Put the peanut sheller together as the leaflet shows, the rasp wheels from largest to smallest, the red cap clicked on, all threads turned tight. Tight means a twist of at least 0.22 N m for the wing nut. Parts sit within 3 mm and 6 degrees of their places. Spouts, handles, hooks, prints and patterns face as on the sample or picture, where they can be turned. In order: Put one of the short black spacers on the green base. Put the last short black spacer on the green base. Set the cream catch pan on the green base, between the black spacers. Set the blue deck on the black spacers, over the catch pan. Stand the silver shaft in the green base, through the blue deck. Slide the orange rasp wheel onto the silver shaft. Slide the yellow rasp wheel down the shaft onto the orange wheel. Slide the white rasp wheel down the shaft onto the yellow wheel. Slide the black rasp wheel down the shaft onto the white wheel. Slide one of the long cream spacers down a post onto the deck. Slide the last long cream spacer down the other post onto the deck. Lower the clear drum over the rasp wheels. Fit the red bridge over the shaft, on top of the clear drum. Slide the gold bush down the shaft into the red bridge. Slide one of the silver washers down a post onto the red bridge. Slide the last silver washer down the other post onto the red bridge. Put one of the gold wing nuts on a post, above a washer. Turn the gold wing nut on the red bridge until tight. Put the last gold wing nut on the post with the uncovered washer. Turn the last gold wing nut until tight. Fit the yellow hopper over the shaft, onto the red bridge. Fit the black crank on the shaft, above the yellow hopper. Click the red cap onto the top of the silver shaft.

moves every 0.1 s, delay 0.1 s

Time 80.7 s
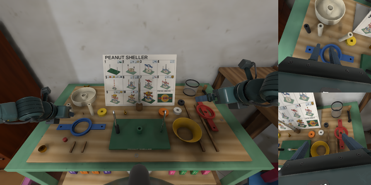C540 R568579341488573567598500518110e629539253 L404613350498582557600500503030e365538263 E500540

L461501518501504501500
L471501513
L481501508501502500500
L491501504
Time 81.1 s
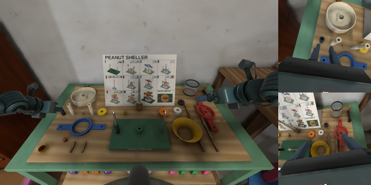C540 R568579341488573567598500518110e629539253 L389614356500582557600501499030e364538261 E500540

hold
hold
hold
hold
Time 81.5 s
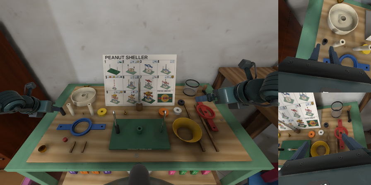C540 R568579341488573567598500518110e629539253 L387614357501582558600501498030e364538261 E500540

hold
hold
L501500500
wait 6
L500505503500500500506
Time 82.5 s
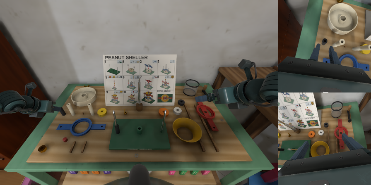C540 R568579341488573567598500518110e629539253 L388614357501582558600501498030e364538261 E500540

L500510507
L500516511
L500519513e507501521
L500518512
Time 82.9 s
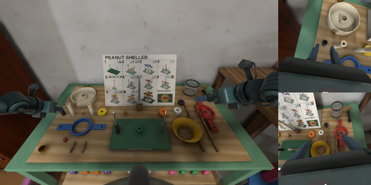C540 R568579341488573567598500518110e629539253 L388619360501582558600501498036e367539268 E500540

L500515511
L500513508
L500509506
L500505503
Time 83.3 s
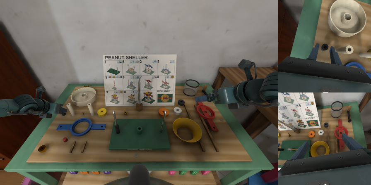C540 R568579341488573567598500518110e629539253 L388625365501582558600501498036e369540272 E500540

hold
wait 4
L499499500
hold
hold
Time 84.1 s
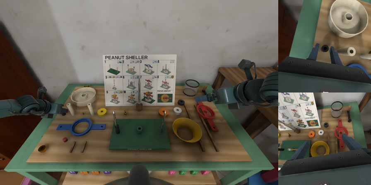C540 R568579341488573567598500518110e629539253 L388626365501582558600501498036e370541273 E500540

hold
L500500501500500500496
hold
L500500500500500500496
L500500500500500500496
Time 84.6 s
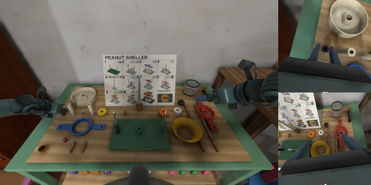C540 R568579341488573567598500518110e629539253 L388626365501582558600501498032e370541273 E500540

hold
L500500500500500500496
hold
L500500500500500500496
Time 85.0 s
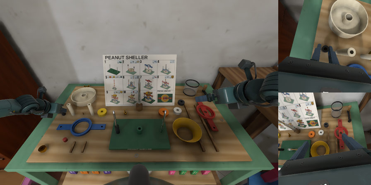C540 R568579341488573567598500518110e629539253 L387626365501582558600501498024e370541273 E500540

hold
L500500500500500500496
hold
L500500500500500500496
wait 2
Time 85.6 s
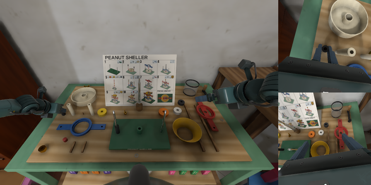C540 R568579341488573567598500518110e629539253 L387626366501582558600501498019e370541273 E500540

L500493500
L500484499e496499492
L501476498e494497489
L505473495
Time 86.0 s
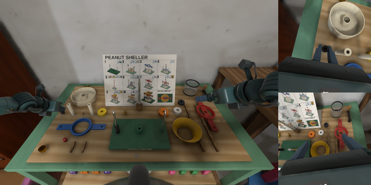C540 R568579341488573567598500518110e629539253 L388620365501582558600501498019e368540270 E500540

L515471488499501500500
L526473479
L535475477500502500500
L541478480500503500500
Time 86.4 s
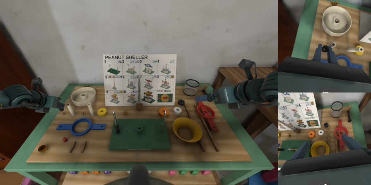C540 R568578341488573567598500518110e629539253 L398608358501582557600501496019e365537264 E500540

L545482484499503500500
L548485488499504500500
L550487491500504500500e507493518
L551488492500504500500e511491524
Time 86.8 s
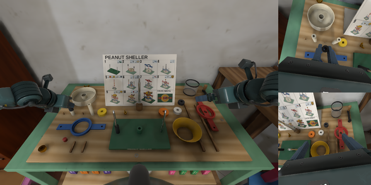C540 R568578341488573567598500518110e629539253 L419600352504582557600501491019e367535268 E500540

Re500497500 L550488492500504500500e513492526
L550489491499504500500e515493528
L550489492500504499500e518492529
L550489492500504500500
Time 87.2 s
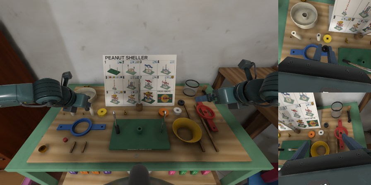C540 R568579341488573567598500518110e629538253 L440596349508582557599501485019e374532280 E500540

L550488492500504500500
L550487492500504499500
L550488492500504499500e531489530
L550488492500504500500
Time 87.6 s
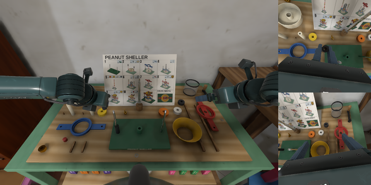C540 R568578341488573567598500518110e629538253 L462590345512582556598500480019e386528294 E500540

L550488492500504500500
L550488492500504500500
L550488492500504500500e541491523
L550488492500504499500e543489519
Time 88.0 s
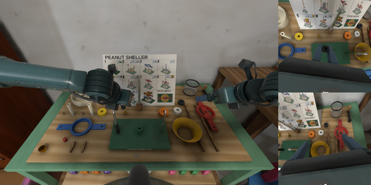C540 R568579341488573567598500518110e629538253 L484585342514582555597501474019e404525305 E500540

L550488492500504499500
L549488492500504500500
L549487492501504500500
L549488492501504499500
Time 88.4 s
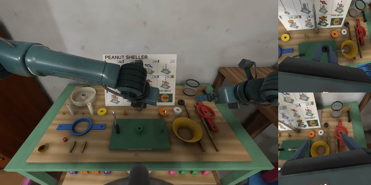C540 R568578341488573567598500518110e629538253 L506579338518582555595501468019e423521311 E500540

L546492492501504499500
L539497493500503500500e536498503
L523505496500502500500e524499501
L508511499e509504501
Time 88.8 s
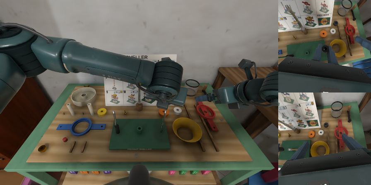C540 R568579341488573567598500518110e628538253 L522578335520582554593501464019e438521313 E500540

L501509501
L500503500
hold
hold
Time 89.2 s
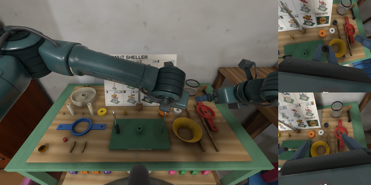C540 R568579341488573567598500518110e629538253 L523580335521581554593500464019e438522313 E500540

hold
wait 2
L499505501
L499509501
L500509501
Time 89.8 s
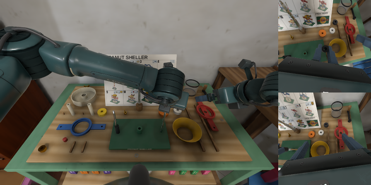C540 R568579341488573567598500518110e629538253 L522582336521581554593500464019e438523313 E500540

L500506500
L500504500
hold
hold
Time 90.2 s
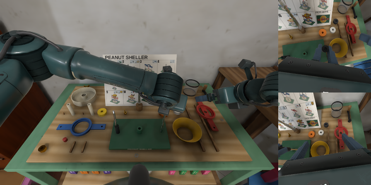C540 R568579341488573567598500518110e629538253 L522584336521581554593500464019e438524313 E500540

hold
L500507500
L500515500
L500526500
L500540499
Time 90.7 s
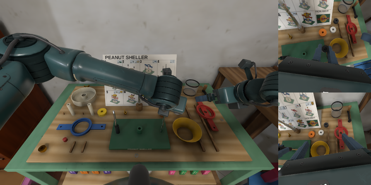C540 R568578341488573567598500518110e629538253 L523586336521580555593500464020e439527314 E500540

L500545501500499500500
L500539500e507520501
Re500498500 L500539500
L500539500
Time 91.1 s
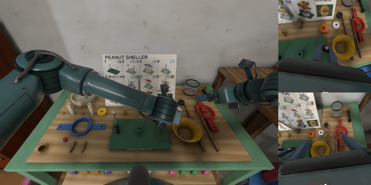C540 R568578341488573567598500518110e629538253 L522605336521581555594500465019e442536315 E500540

L499535500
L499530499
L500519499
L500511500
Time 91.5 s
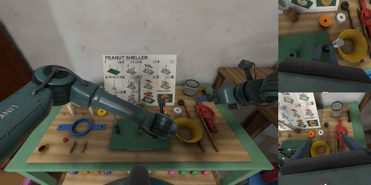C540 R568579341488573567598500518110e629538253 L522620336521581555593500464019e443546314 E500540

L500505500
hold
hold
L500500500500500500511
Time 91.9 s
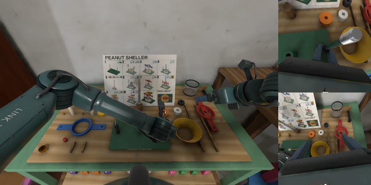C540 R568579341488573567598500518110e629538253 L522622336521581555593500464019e443547314 E500540

hold
hold
hold
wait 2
L498494496
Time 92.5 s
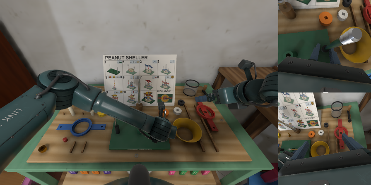C540 R568579341488573567598500518110e629538253 L522622336521581555593500464030e443547314 E500540

L496487492
L494480489
L489477488499498500500
L478473492497494500500
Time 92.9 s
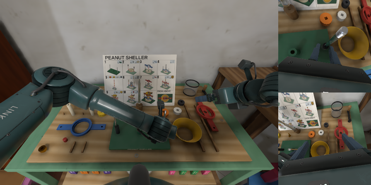C540 R568579341488573567598500518110e629538253 L520616332521581555594500465030e440542315 E500540

Re500501500 L467470497495490500500e472478500
L461468500495488500500e468476497
Re501499500 L459468501495487499500e466478494
L459468501495487500500
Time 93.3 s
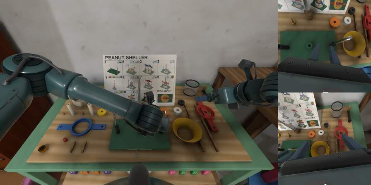C540 R568578341488573567598500518110e629538253 L506601330513584552598497479030e426532313 E500540

L458468502495487500500
L457471503496486500500
L456473506496486500500
L455480512497487501500e465488484
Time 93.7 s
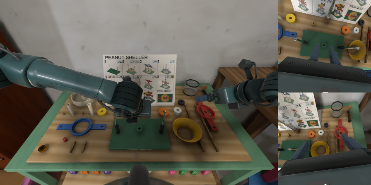C540 R568579341488573567598500518110e629538253 L487589331504587548600496499030e410525308 E500540

L454488519497488501500e468492483
L456500525498490501500
L459509529498492500500
L462515532499493500500
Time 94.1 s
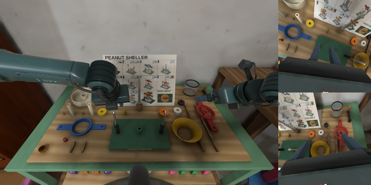C540 R568579341488573567598500518110e629538253 L468586340496589545599497516030e396526301 E500540

L464518533499494501500
L465518533499494501500
L465518534500494501500e492507495
L464518534500494501500
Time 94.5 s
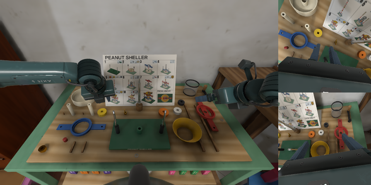C540 R568579341488573567598500518110e629538253 L452593354491590542597498525030e391530298 E500540

L465517533500494500500
L465518533500494500500
L465518533500494501500
L465518533500494501500
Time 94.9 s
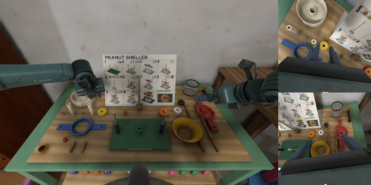C540 R568579341488573567598500518110e629538253 L436601369486590540594499534030e390535298 E500540

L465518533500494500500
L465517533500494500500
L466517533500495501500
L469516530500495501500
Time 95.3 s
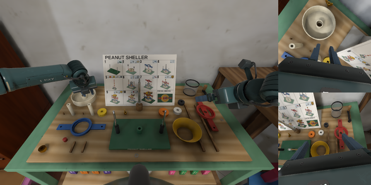C540 R568579341488573567598500518110e629538253 L422608382483591538591500542030e393539300 E500540

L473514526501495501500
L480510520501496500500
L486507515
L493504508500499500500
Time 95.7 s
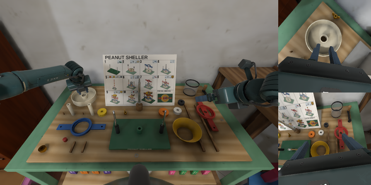C540 R568579341488573567598500518110e629538253 L409615393479591537588501548030e400545304 E500540

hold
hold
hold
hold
